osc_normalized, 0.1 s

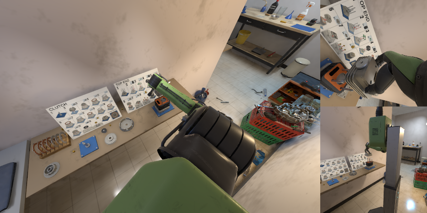R 488 -505 309, -16 -56 -81, 97 -26 -1, 69, tips 15 7 124, 25 91 125, 7 91 125, -11 43 56. Base. Head -49 54. Camera 98 -58 875, 38 -44 -81, -75 -66 0

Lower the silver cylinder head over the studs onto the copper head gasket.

[0.013, -0.009, -0.007, 0.008, -0.010, 0.009, -0.14, 0.000, 0.000, 0.000, 0.000, 0.000, 0.000, 0.000, 0.000, 0.000, 0.000, 0.000, 0.000, 0.000, 0.000, -0.009, 0.000, 0.000]
